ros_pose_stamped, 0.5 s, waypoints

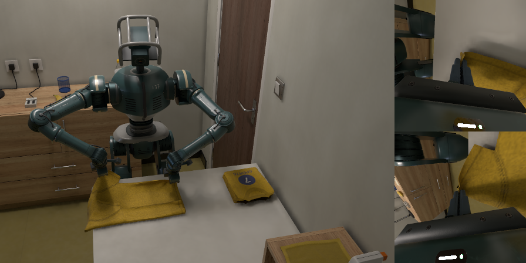R 223 -235 869, -58 1 -81, 81 16 -57, 2. L 307 103 822, -44 1 -90, 90 0 -44, 3. Base. Camera 1891 -203 2077, -83 22 -51, 24 97 3
right_pose: {position: {x: 0.2226, y: -0.2347, z: 0.8693}, orientation: {x: -0.620, y: -0.723, z: 0.195, w: 0.233}}
right_gripper: {position: 0.0020}
left_pose: {position: {x: 0.3072, y: 0.1027, z: 0.8220}, orientation: {x: -0.688, y: -0.689, z: 0.155, w: 0.165}}
left_gripper: {position: 0.0032}
base: {forward: 0.0000, left: 0.0000, turn_left: 0.000}

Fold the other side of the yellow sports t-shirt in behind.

right_pose: {position: {x: 0.2703, y: -0.2350, z: 0.9004}, orientation: {x: -0.632, y: -0.709, z: 0.205, w: 0.234}}
right_gripper: {position: 0.0000}
left_pose: {position: {x: 0.3226, y: 0.1028, z: 0.8288}, orientation: {x: -0.684, y: -0.685, z: 0.172, w: 0.182}}
left_gripper: {position: 0.0023}
base: {forward: 0.0002, left: 0.0001, turn_left: 0.000}
